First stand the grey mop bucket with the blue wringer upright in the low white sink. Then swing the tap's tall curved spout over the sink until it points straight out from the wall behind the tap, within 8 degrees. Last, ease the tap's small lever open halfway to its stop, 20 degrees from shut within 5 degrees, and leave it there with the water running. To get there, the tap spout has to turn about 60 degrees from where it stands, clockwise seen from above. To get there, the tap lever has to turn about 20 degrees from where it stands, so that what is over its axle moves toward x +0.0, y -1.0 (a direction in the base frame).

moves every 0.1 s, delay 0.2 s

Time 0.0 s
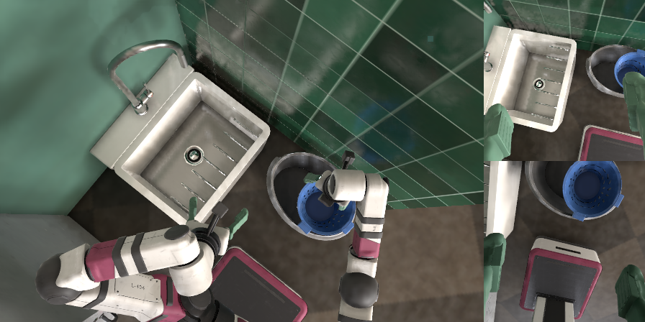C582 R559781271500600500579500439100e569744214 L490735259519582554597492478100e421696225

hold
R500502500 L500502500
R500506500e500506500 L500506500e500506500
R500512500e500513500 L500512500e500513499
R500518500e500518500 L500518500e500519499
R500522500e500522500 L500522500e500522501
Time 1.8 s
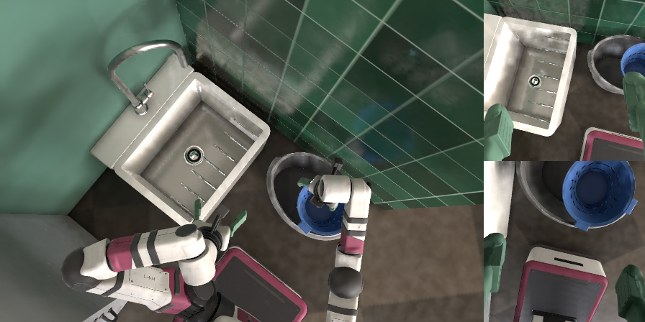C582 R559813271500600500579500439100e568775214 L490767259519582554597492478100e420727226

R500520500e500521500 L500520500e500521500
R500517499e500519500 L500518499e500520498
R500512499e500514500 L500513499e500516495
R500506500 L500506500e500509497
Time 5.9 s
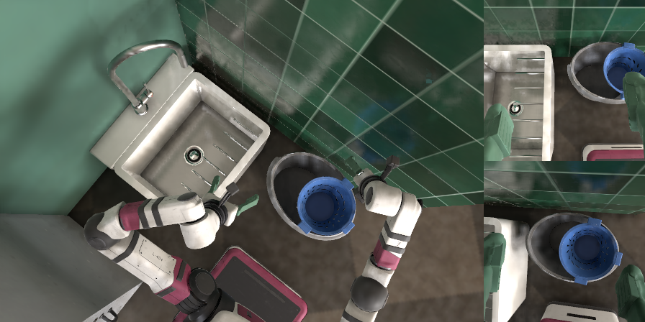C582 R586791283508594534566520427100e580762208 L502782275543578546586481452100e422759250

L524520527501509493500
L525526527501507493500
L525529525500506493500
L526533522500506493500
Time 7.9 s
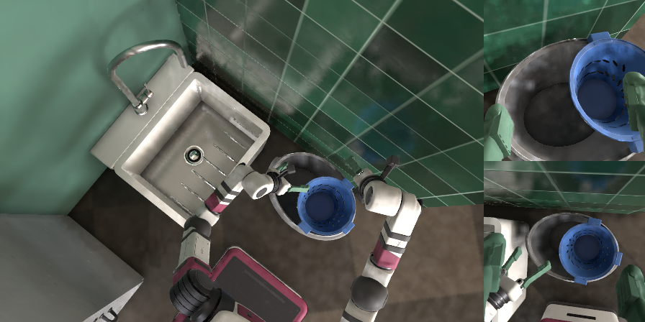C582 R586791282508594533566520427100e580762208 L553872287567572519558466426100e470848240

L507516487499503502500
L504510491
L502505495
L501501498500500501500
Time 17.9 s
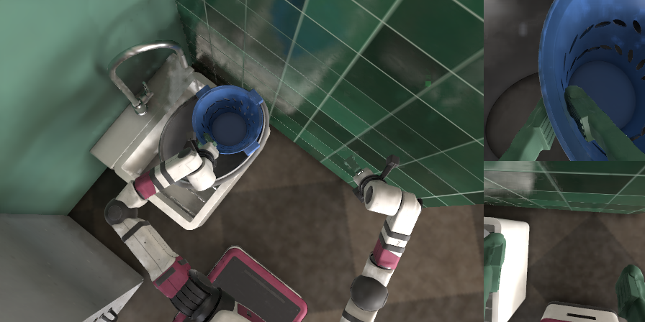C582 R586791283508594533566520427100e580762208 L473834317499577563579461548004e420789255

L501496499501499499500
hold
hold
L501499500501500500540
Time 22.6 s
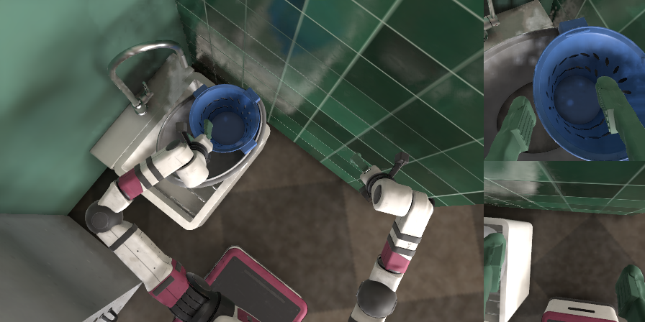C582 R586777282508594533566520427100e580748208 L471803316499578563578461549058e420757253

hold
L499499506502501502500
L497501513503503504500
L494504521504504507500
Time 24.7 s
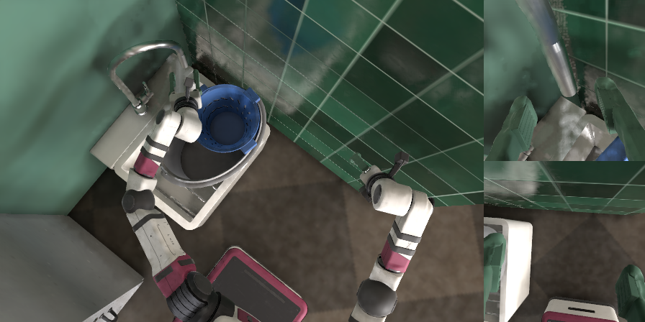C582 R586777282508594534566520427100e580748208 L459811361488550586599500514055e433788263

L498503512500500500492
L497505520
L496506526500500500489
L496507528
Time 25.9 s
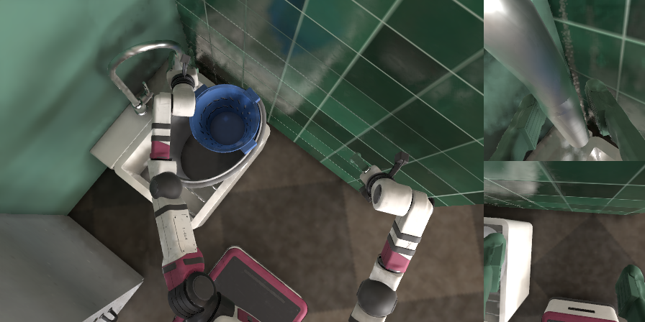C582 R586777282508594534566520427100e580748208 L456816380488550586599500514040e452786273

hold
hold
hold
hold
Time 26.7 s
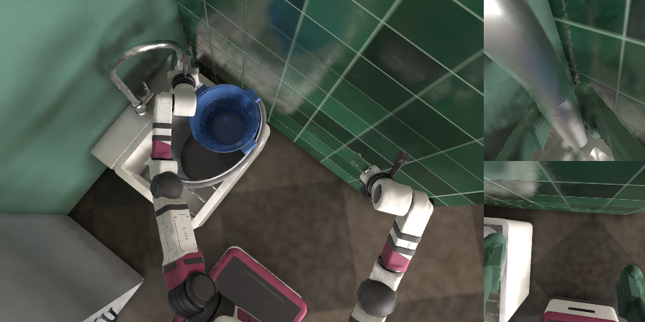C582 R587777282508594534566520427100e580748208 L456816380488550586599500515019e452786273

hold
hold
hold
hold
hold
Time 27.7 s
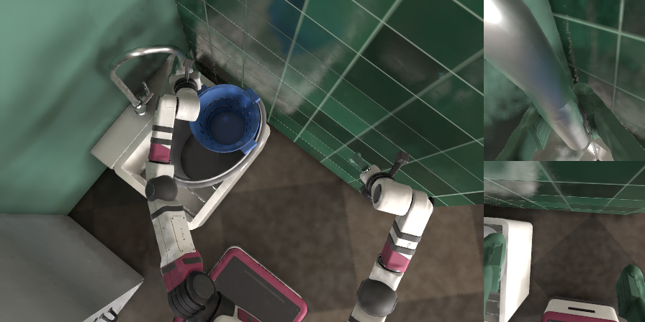C582 R586777283508594533566520427100e580748208 L458816373485550585598500518016e445791269

L501500455498493500500
L497500454498493499500
L494500455497493499503
L490501456497492499500
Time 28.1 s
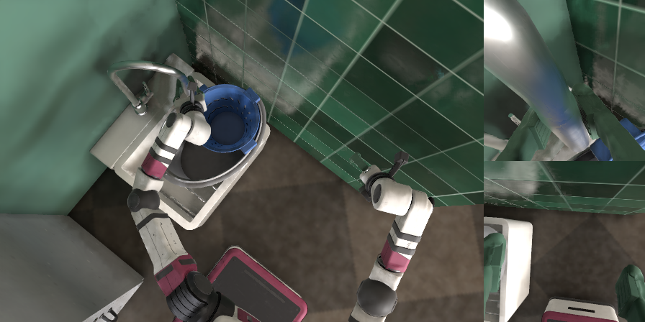C582 R586777283508594533566520427100e580748208 L458816353476552582596500528015e433792262

L489501457497493499500
L487501459497493499500
L486500463497494498503
L487500471497495499497
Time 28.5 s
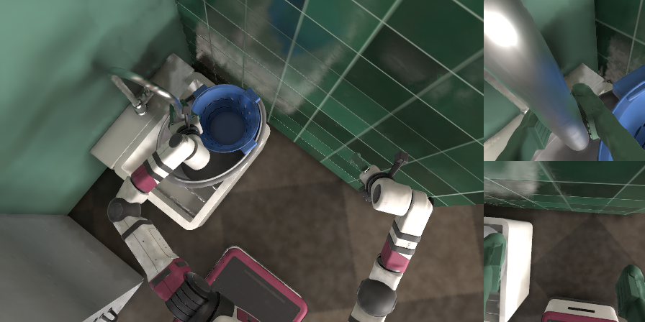C582 R586776283508594533566520427100e580748209 L452816335468554578592500538019e422784256

L491500480498496499525
L497500489
L501500494
hold
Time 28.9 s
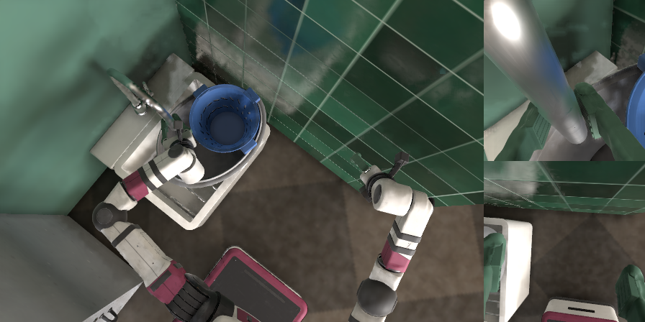C582 R586777282508594533566520427100e580749208 L448816327465555575590500543020e418775253

R500500500 L502500496
L501499498
hold
hold
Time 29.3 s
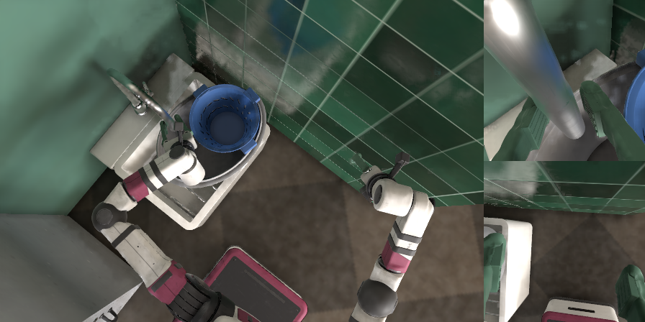C582 R587777282508594533565520427100e580748208 L448816326465556575590500543039e418774253

hold
hold
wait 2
L498500500
hold
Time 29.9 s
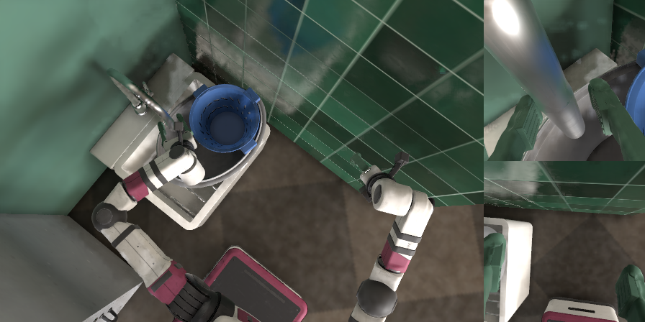C582 R586777283508594534566520427100e580748208 L448816326465556575590500543045e418774253

hold
hold
L504500493
L507499486
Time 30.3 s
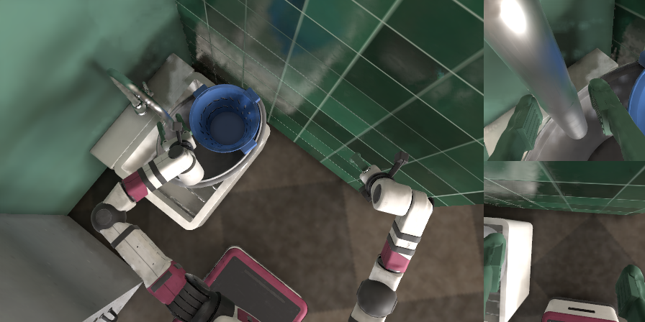C582 R586777283508594534566520427100e580748208 L448816326465556575590500543045e418774253

L510499477
L510500471500500500497
L496502474499501500500
L479504480498502500500
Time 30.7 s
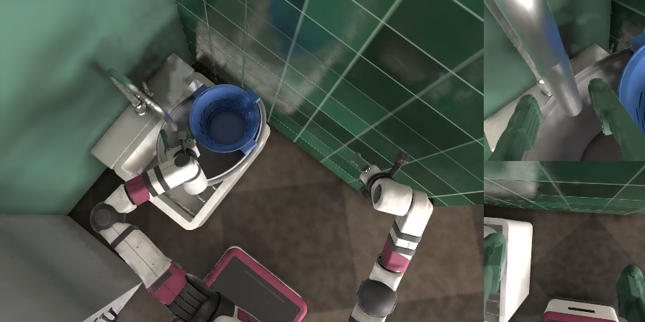C582 R587777283508594533566520427100e580748208 L452816315465556575591499542045e417772252

L470510494498502500506
L467517510497502499500
L464521520498501499515
L464522523498501499500
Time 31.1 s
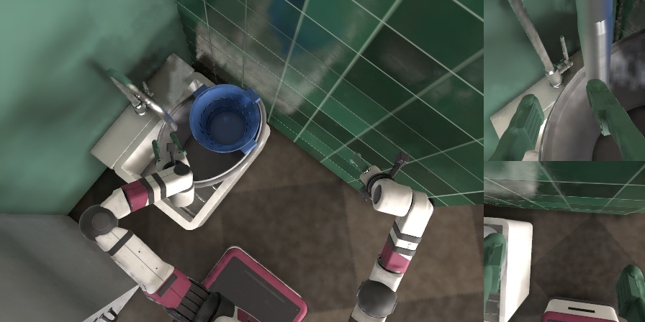C582 R586776282508594534566521427100e580748208 L440821314468557575592500539041e421747250

L463522524
L463521524499502500500
L464521523499502500503
L464521523499502500497
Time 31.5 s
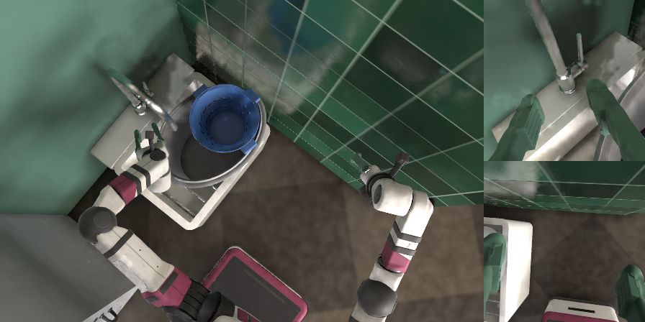C582 R586777282508594534566520427100e580748208 L424830324470559575593500538043e415756247

L468520522
L472517518
L480513513500501500500
L487509509
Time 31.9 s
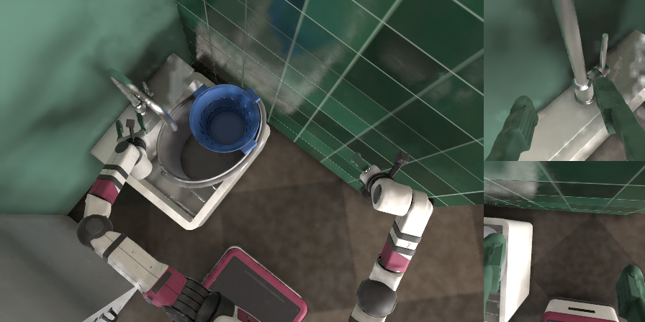C582 R586777283508594534566520427100e580748208 L409839333471560574593500536046e411773244

L493505506
hold
hold
hold
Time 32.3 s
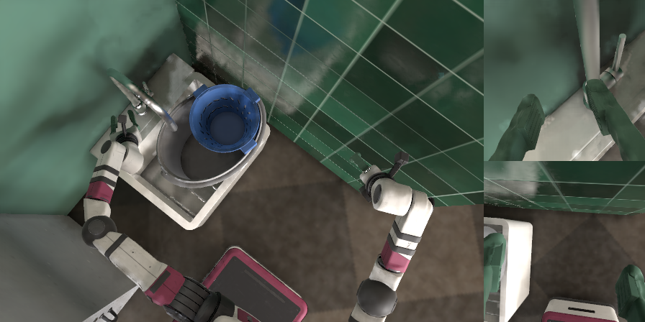C582 R586777283508594534566520427100e580748208 L405841336472560575594500535040e411778243

hold
hold
L501500500
hold
L501499500
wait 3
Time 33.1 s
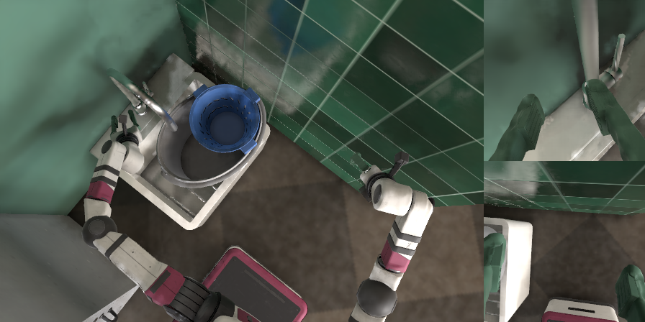C582 R586777283508594534566520427100e580748208 L405841336472560575594500535040e411778244

R500502500 L500503500
R500507500e500507500 L500508500e500508500
R500514500e500514500 L500514500e500513500
R500520499e501521500 L500519500e500518500
R500524499e502527501 L500523500e500523499
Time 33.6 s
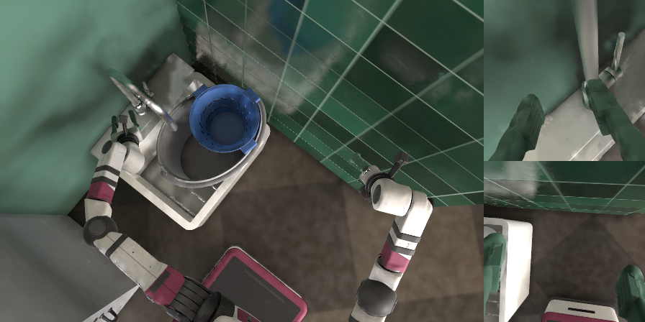C582 R586779283508594534566520427100e580752208 L405844336472560575594500535040e411782243

R500526500e502528501 L500525500e500525499
R500522500e501523500 L500522500e500522500
R500521499e500521500 L500521500e500521500
R501521499e500521500 L500521499e500521500
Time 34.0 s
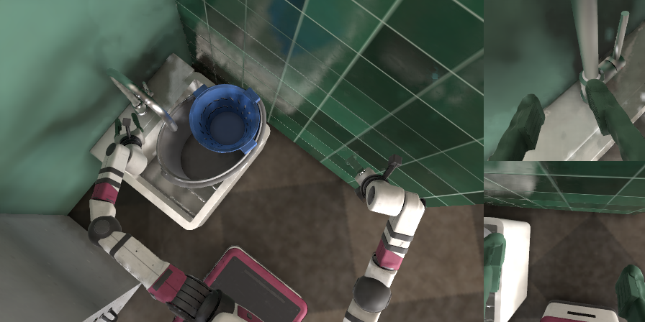C582 R586790283508594534566520427100e581763209 L405854336472560575594500535040e411793243

R501522500e500522500 L500522500e500522500
R500521500e500521500 L500521500e500522500
R499520500e500520500 L500520500e500520500
R500520500e500519500 L500519500e500519500
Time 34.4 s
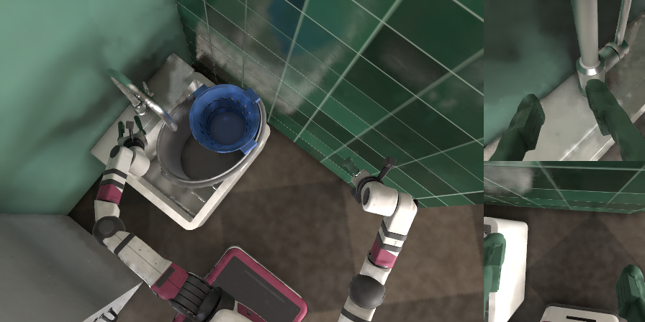C582 R587799282508594534566520427100e581773209 L405864336472560575594500535040e411803243

R500519500e500518500 L500519500e500519500
R500518500e500519500 L500519500e500518500
R500518499e500518500 L500518500e500518500
R500519499e500518500 L500518500e499518500
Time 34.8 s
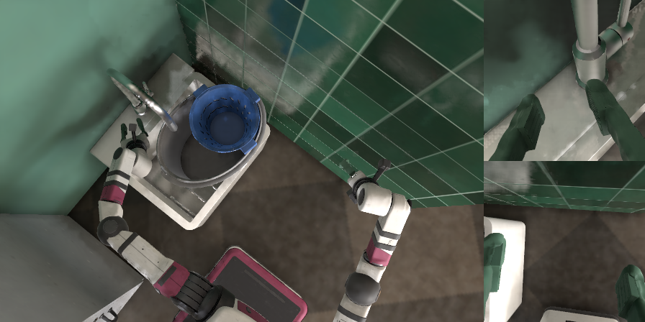C582 R586808283508594534566520427100e581781209 L405873336472560575594500535040e411811243

R500517500e499515499 L500517500e499516500
R500512500e498509499 L500512500e499511500
R500505500e498503499 L500505500
hold
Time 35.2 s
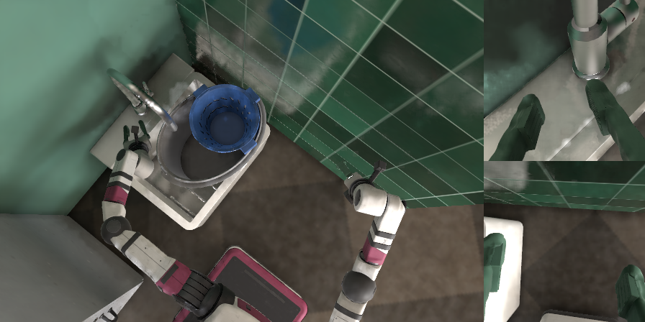C582 R586816283508594533566520427100e580788208 L405881336472560575594500535040e411818243

hold
hold
R500501500
hold
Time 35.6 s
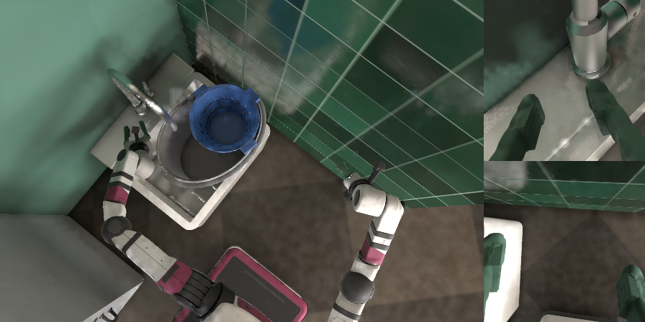C582 R586816283508594534566520427100e580788208 L405881336472560575594500535040e411818244

L503496501501502500500
L506490503501504500500
L510481507502506500500
L514473510503508500500
L516469512503509501500
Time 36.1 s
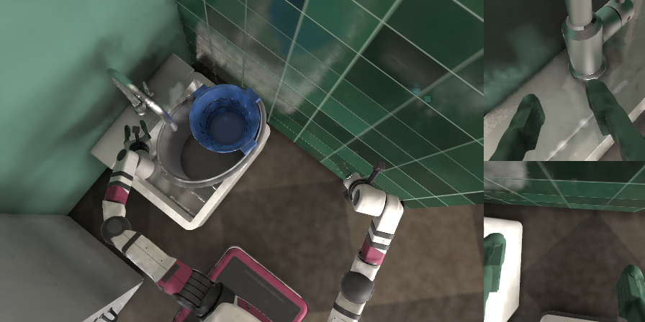C582 R586816283508594533566520427100e580788208 L407878337475559576595500532040e411815244

L517466513504510501504
L518465513504511500500
L519465513504511500500
L518467515504511501500
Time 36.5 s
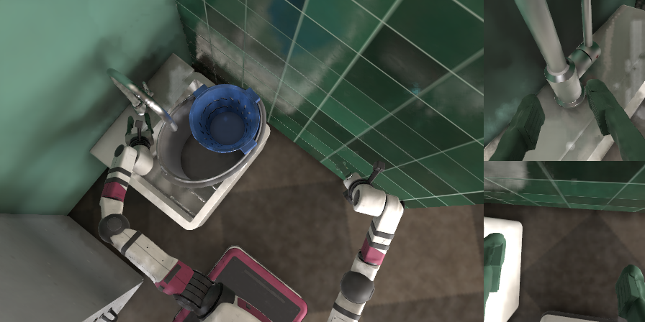C582 R586817283508594533566520427100e580788208 L414864343486555582598500518040e413804246

L516471518504510501509
L511484520504507500500
L507500522502504500513
L505511523501503500500
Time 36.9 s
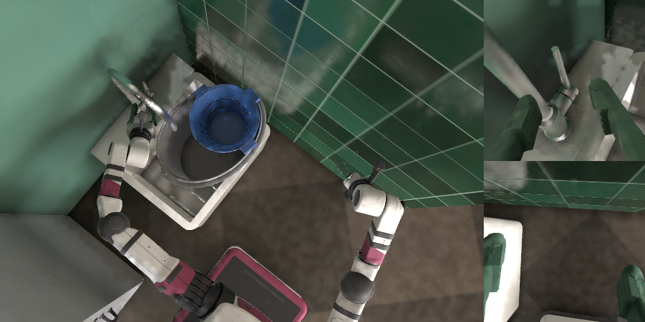C582 R586816282508594534566520427100e580788208 L421850350497550586600501503052e413806247

L504513522501502499509
L504512518
L504510514
L502507509
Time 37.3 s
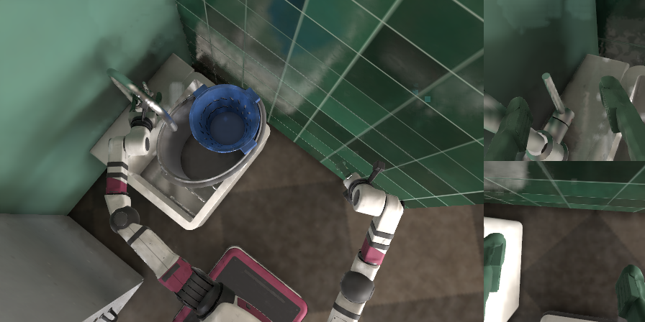C582 R586816283508594534566520427100e580788208 L423854359501550587600500499066e419823253

hold
L500500500500500500500
hold
L500500500
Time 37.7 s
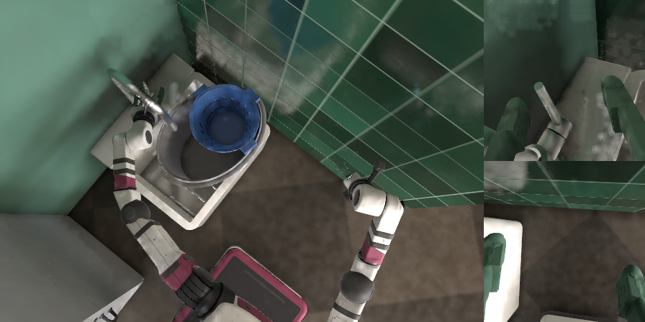C582 R586817282508594534566520427100e580788208 L424856363501549587600500499066e422826255

L500502503500500501500
L500504507500501501500
L500506511500501502500
L499507515500501502500
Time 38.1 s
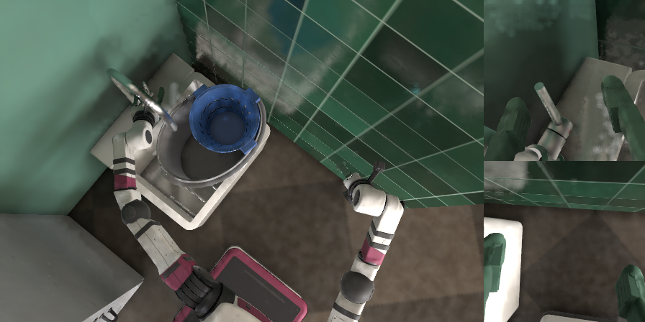C582 R586816282508594534566520427100e580788208 L424857364501550587600501498066e425827257

L499507514500501502500
L500506511
L500503506501500501500
hold
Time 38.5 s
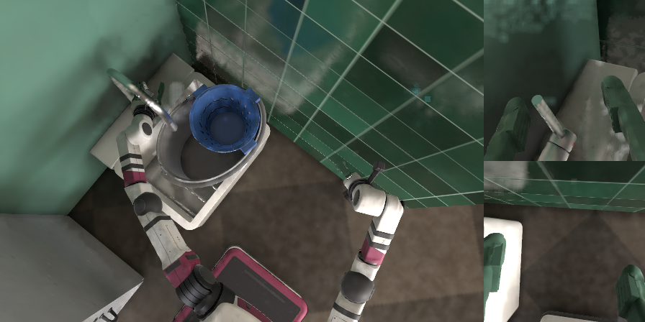C582 R586817283508594534566520427100e580788208 L424860369502550587600503496066e435829264

hold
hold
hold
L500500499500501501495
L501500498500502503487
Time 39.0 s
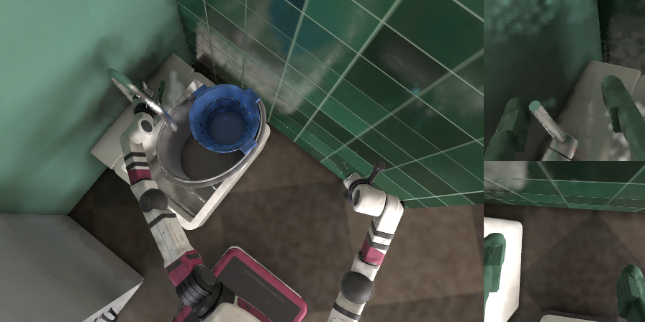C582 R586817283508594534566520427100e580788208 L424861370501549587600504496066e436830264

L501500497500503504500
L501501496500503505478
L501501496500504506500
L502501496500505506479
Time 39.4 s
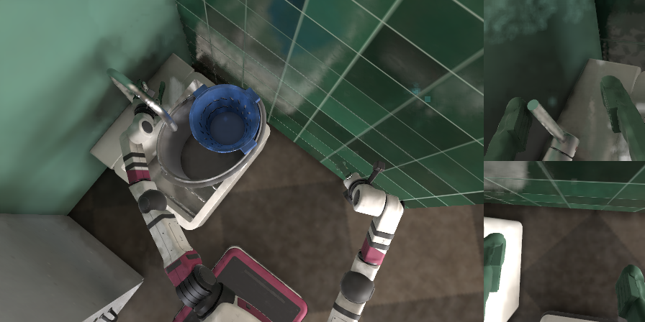C582 R586817283508594534566520427100e580788208 L424861369502550587599508493058e433830263

L503501495500505507500
L505501496500505507485
L505501496500506507500
L504501497500506507485
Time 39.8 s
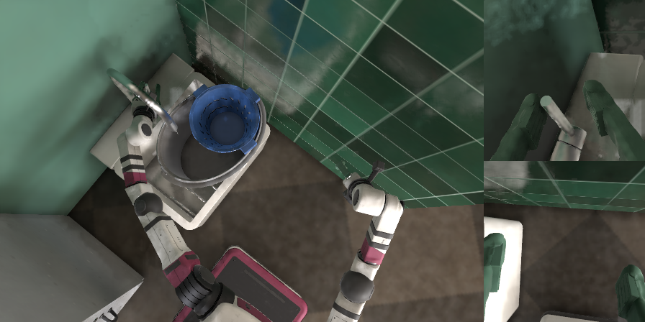C582 R586816283508594534566520427100e580788209 L423861367502550587597520486032e430831261

L504501498500505507500
L504500498500505506491
L504500498501505505500
L504500499501504504500
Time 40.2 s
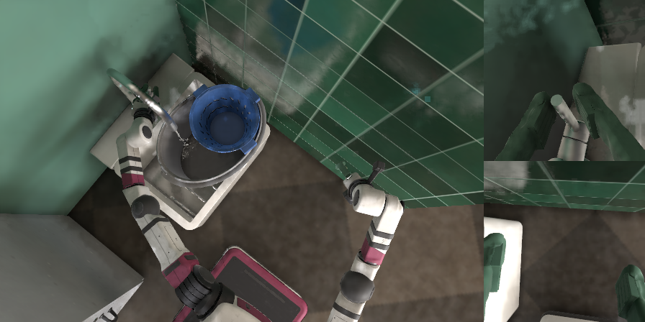C582 R586816282508594534566520427100e580788208 L424862366503550587594529480016e429831259

L503500499500502502500
L502500499
L501500499
L501500500500500500496
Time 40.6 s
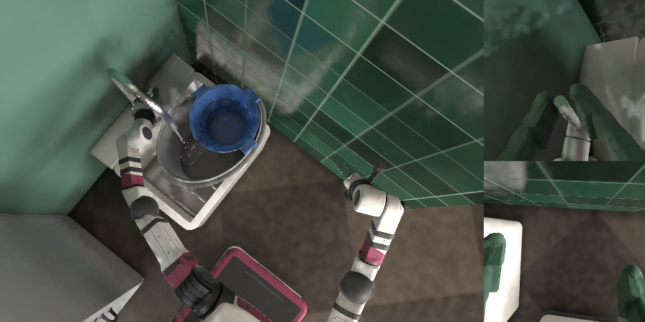C582 R587817282508594533566520427100e580788208 L424862366504549587591534477013e428831259

L502500500
R500500500
L501500500500501499505
L501499500500501499505
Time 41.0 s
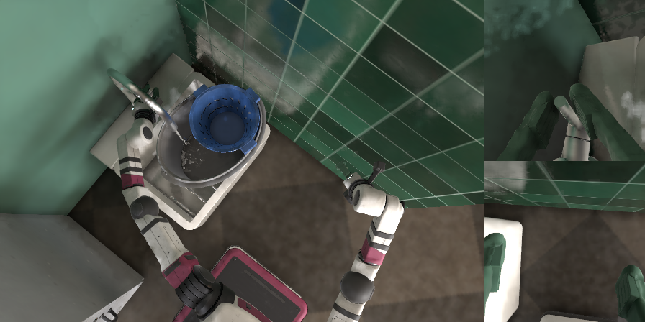C582 R586816282508594534566520427100e580788208 L424862366503549587591535477012e428831259

hold
hold
hold
L501499499500500500517
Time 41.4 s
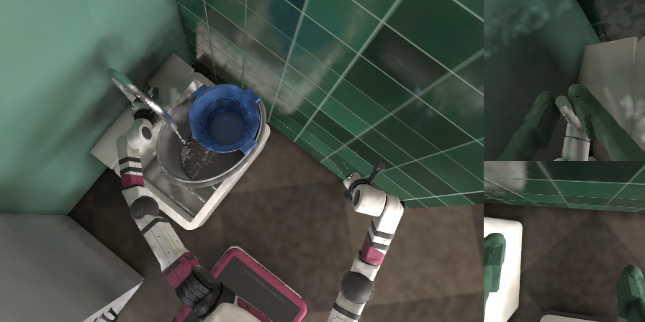C582 R586817282508594534566520427100e580788208 L424862366504549587591534476011e428831259

hold
L502499500
hold
hold
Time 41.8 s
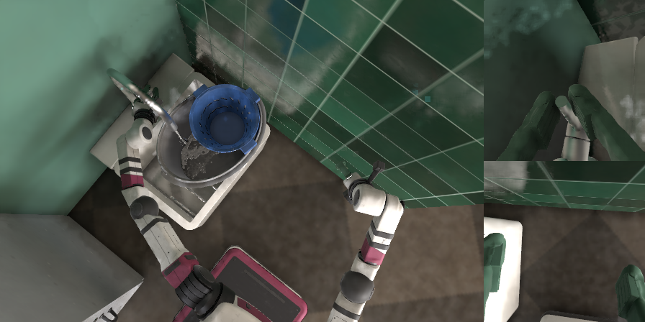C582 R586817283508594533566520427100e580788208 L424862366504549587591534476014e428831259

hold
L499499498
L499496492
L500491486500500500506
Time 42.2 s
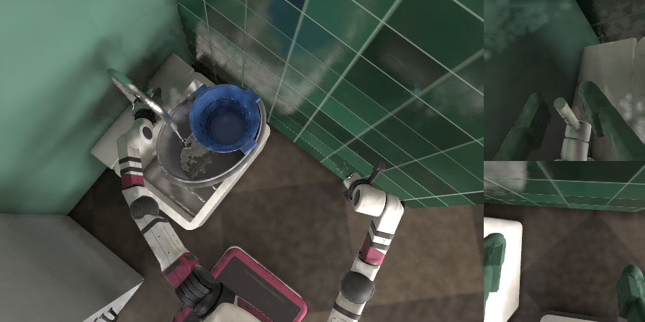C582 R587817282508594534566520427100e580788208 L425862366504549587591534476028e428831258

L501485479498501499500
L502480475496502497508
L504475478492504494500
L506471485488506492505
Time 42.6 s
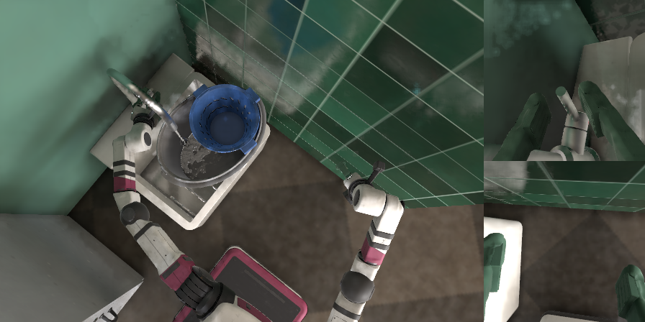C582 R586817282508594533566520427100e580788208 L424855357506551586591532475032e417822251

R500500500 L506469488486508491500
L506468489486508490500
L505470490488506491500
L504475491491505493500
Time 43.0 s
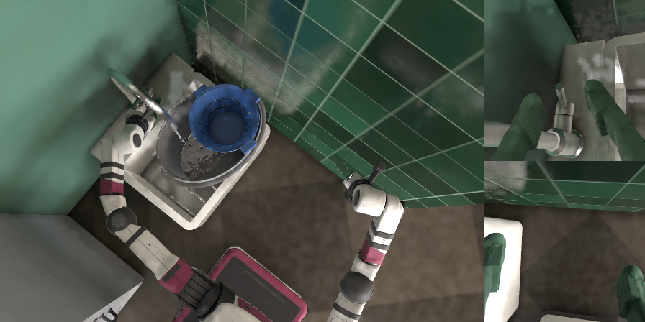C582 R587817282508594533566520427100e580788208 L427844352519563575592516463037e416811251

L502482493493504495500
L502489495495503496500
hold
hold
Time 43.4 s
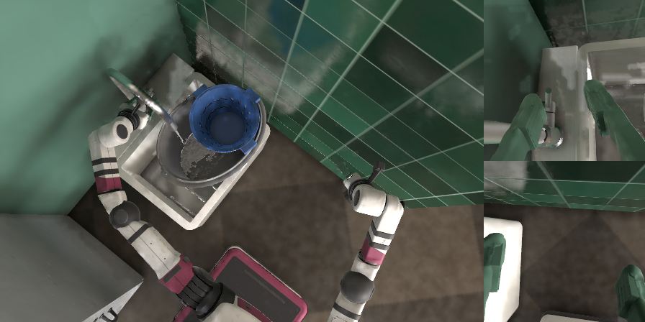C582 R586817282508594534566520427100e580788208 L428834348531570565590502456037e420808255

hold
hold
hold
hold
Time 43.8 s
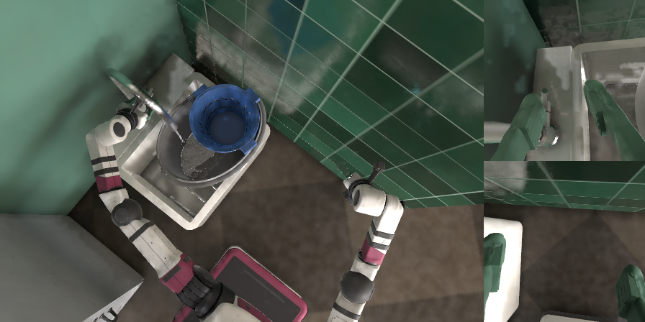C582 R586817282508594534566520427100e580788208 L429834348532570564589500455037e420808256

hold
hold
hold
hold
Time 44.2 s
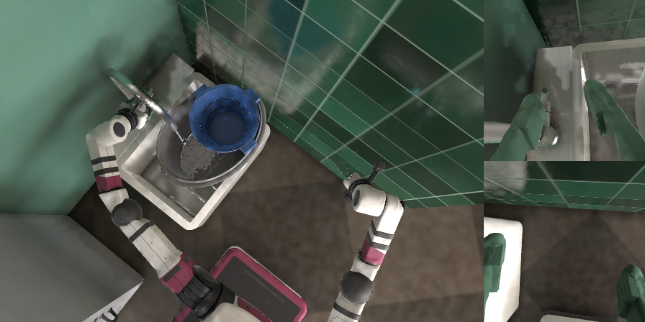C582 R586817282508594534566520427100e580788208 L429834348532570564589500455037e420808255

hold
hold
hold
hold
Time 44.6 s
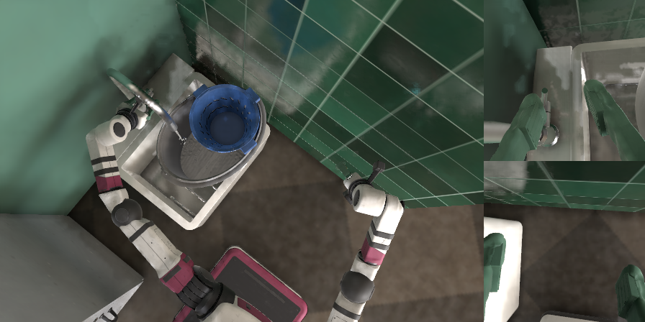C582 R586817282508594534566520427100e580788208 L428834348532570564589500455037e420808255

hold
hold
hold
hold
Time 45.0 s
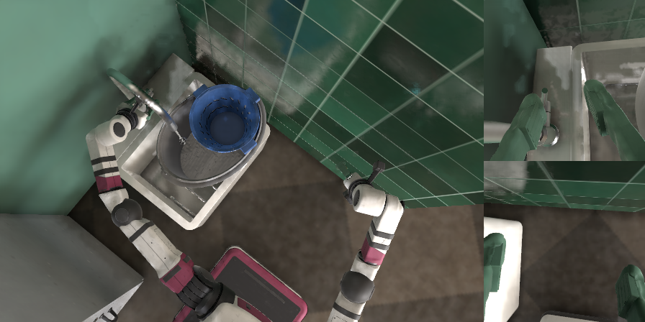C582 R586817282508594534566520427100e580788208 L428834348532570564589500455037e420808255

hold
hold
hold
hold
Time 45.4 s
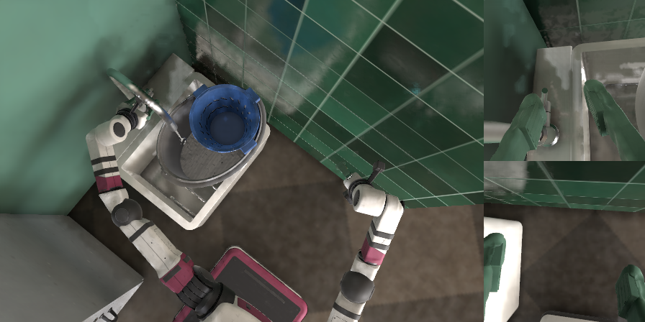C582 R586817282508594534566520427100e580788208 L428834348532570564589500455037e420808255

done
